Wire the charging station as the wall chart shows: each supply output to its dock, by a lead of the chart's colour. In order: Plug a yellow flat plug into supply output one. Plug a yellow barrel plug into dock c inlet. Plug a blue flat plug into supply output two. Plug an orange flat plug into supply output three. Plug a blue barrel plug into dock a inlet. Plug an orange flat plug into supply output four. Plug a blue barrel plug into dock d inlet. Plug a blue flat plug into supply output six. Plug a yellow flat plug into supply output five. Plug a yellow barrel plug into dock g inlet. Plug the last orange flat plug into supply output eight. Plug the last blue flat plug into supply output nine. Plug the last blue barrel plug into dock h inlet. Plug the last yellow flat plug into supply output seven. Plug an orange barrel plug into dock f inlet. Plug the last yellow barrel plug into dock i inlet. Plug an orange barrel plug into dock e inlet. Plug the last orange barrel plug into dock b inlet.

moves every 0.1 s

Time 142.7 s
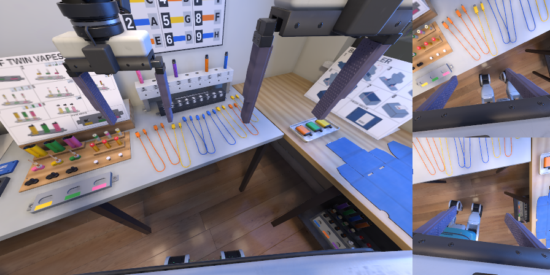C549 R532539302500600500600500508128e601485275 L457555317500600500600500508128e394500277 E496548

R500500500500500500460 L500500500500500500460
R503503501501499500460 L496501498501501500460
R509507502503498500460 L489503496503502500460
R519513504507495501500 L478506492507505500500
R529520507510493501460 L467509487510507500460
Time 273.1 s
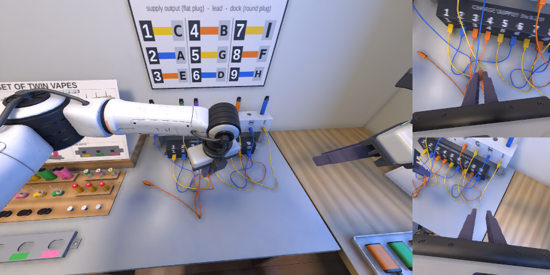C543 R574571310481588542591501540026e635539232 L499601322489597522592501539011e430531299 E496542

L514484551501513499500
L509484553502513499500
L506485554502513499500
L504488554501513499500
L501492551501512500500
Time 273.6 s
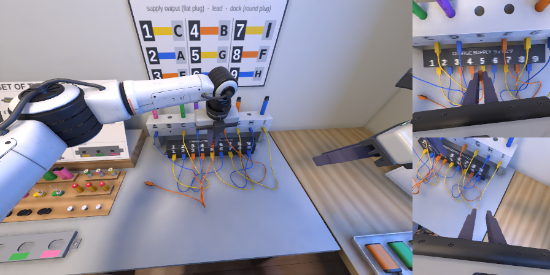C543 R574571310481588542591501540026e635539232 L503594351496597523599500516011e439529299 E496542

L499498543502509500500
L498503533502506500500
L498506522
L498506512501501500500
L499504505
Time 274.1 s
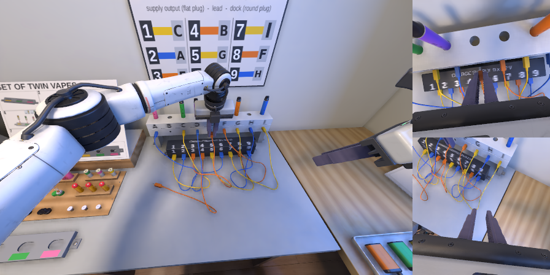C543 R574571310481588542591501541026e635539232 L502596364498597525600500508011e446531299 E496542

L499501502
hold
hold
hold
hold
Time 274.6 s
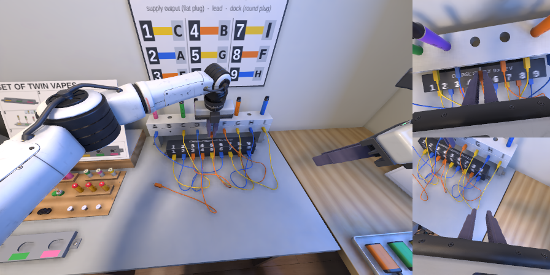C543 R574571310481588542591501541026e635539232 L502596364498597525600500508011e446531299 E496542

hold
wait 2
L500499502
L500499505
L500499507
L500500509
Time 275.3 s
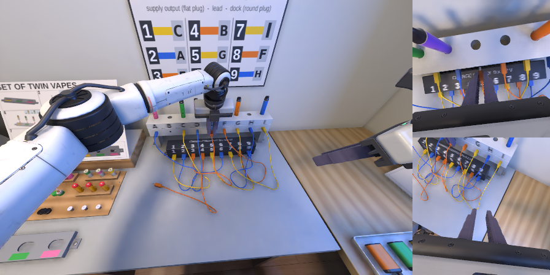C543 R574571310481588542591501540026e635539232 L502595366498597525600500508011e448531299 E496542

L499500511501500499500
L499499514
L499499513
hold
L500499503
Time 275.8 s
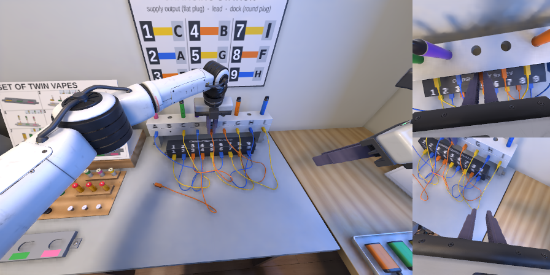C543 R574570310481588543591501541026e635539232 L502596369498597524600500508011e452532298 E496542

L500499498503500500500
L500499497
L500499497
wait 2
L500499497499500500510
hold
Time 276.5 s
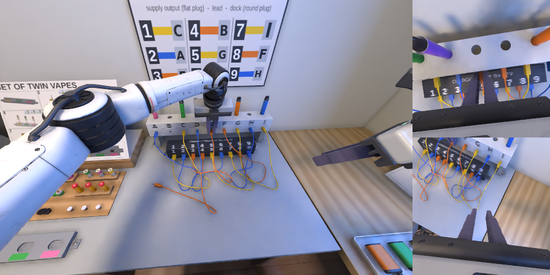C543 R574571310481588542591501541026e635539232 L502596368499596526600499507011e448531298 E496542

hold
hold
hold
hold
L500498499
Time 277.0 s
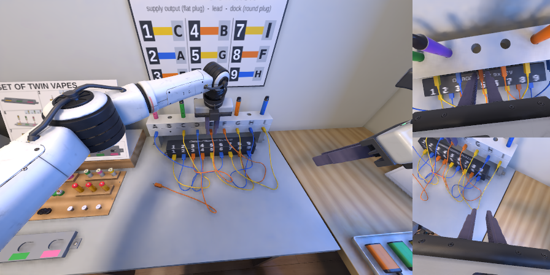C543 R574571310481588542591501541026e635539232 L502596368498597526600500507021e448531299 E496542

L500493497
L496490491500497500500
L491489481500492500500
L485493470500486500505
L479498460500480500500
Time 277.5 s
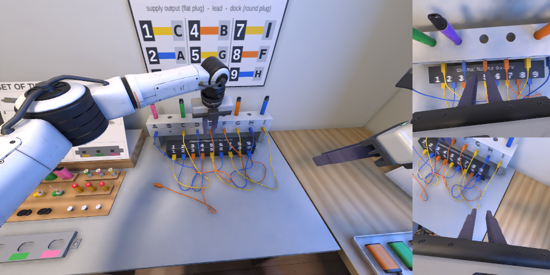C543 R574571310480588542591501541026e635539232 L498591359495596526598499519021e440528299 E496542

L475503454499476500500
L473505452498475500500
L473505452498475500500
L472506453499475501500
L469508458499475501500
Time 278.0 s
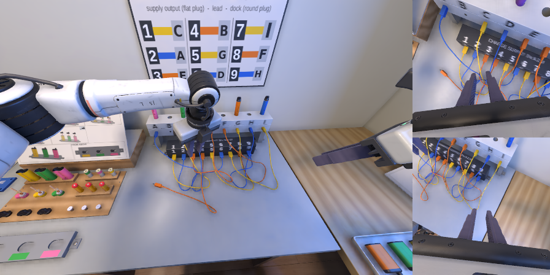C543 R574571310480588542591501541026e635539232 L484593334485596522579499561026e422526297 E496542

L464512467498475500500
L458516477498474500500
L453520486499474500500
L454521490499477501500
L459519489499480501500
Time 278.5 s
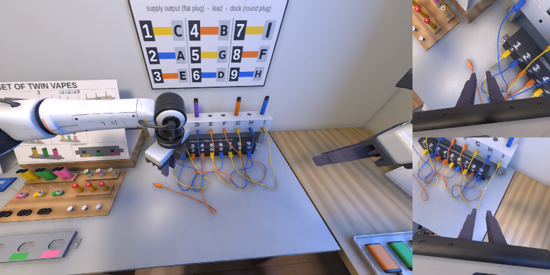C543 R574571310480588542591501541026e636539232 L461602322477597512542499591026e405531292 E496542

L469515489499485500500
L480510492499491500500
L490505495500496501500
hold
L500500499
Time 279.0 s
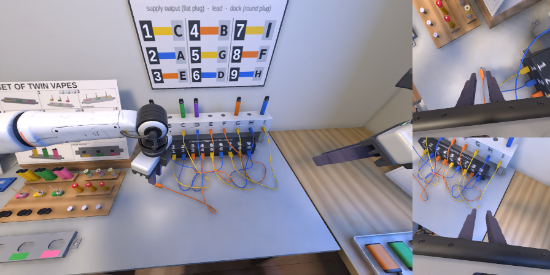C543 R574571310481588542591501541026e635539232 L451607318475597508527500596026e397534288 E496542

hold
hold
L500510501499500500500
L500520501
L501525500
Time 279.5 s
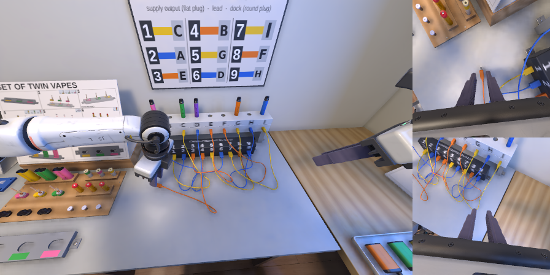C543 R574571310481588542591501541026e635539232 L451613318475597506527501596026e398536288 E496542

L501524500500500499500
L500519500
L499514500
L500507500
hold
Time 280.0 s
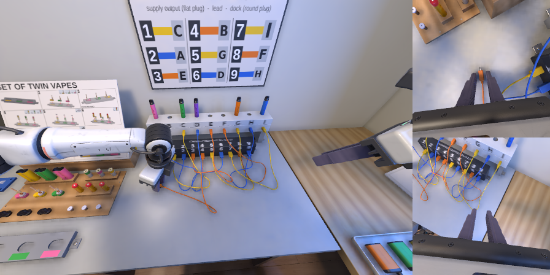C543 R574571310481588542591501541026e635539232 L451621318476597506527501596026e398541288 E496542

L500500500
L500500500500500500474
hold
L500500500
hold
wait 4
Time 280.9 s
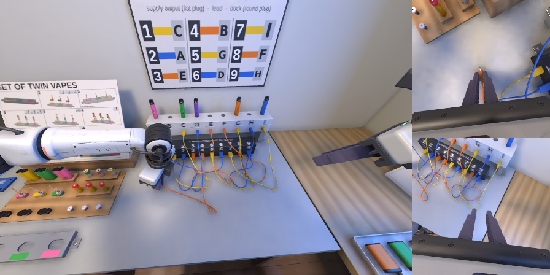C543 R574571310481588542591501541026e635539232 L451621318476597506527501596011e398541289 E496542

L500495501
L501487503
L502476506500503500500
L503468510500508500500
L506463516500517500500
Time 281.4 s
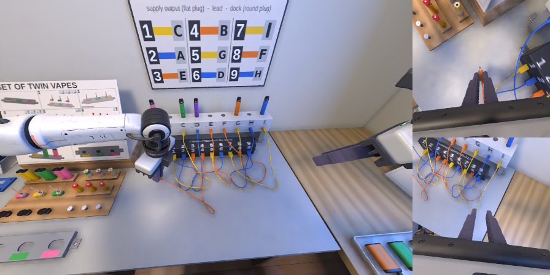C543 R574571310481588542591501541026e635539232 L452609322477597509536500593011e398536289 E496542

L508461522500525500500
L509463528500531500500
L509468533500536500500
L508477539501538500500
L507487544501537500500
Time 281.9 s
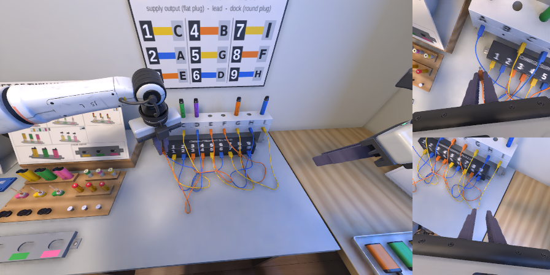C543 R574571310481588542591501541026e635539232 L457592340487597521585500553011e400527289 E496542

L504496546501535500500
L502503544501532500500
L500508536501524500500
L499511526501516500500
L499510516501509500500
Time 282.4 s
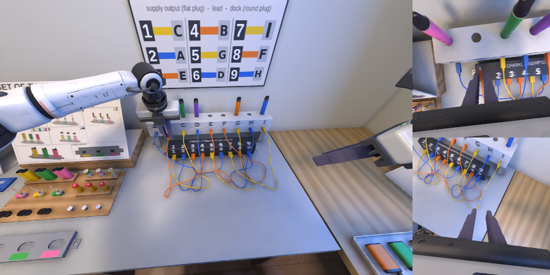C543 R574571310481588542591501541026e635539232 L457595359498597525600500509011e403530291 E496542

L499506509
L500503503
hold
L500501500
hold
L500500500500501500500
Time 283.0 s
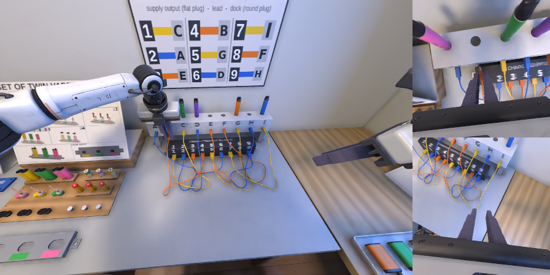C543 R574571310481588542591501541026e635539232 L457596361498597525600500508011e404531292 E496542

L500499503
L500499506
L500499508
L499500510
L499500512
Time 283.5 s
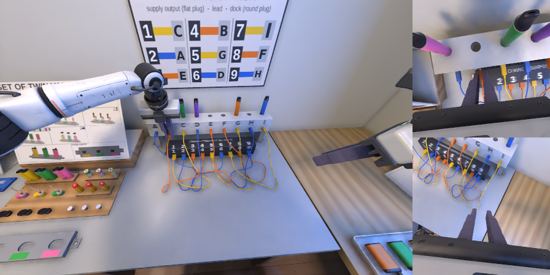C543 R574570310481588543591501541026e635539232 L457596364498597524600500507011e406531293 E496542

L499500514
L499500514
hold
L499500504
L500500499
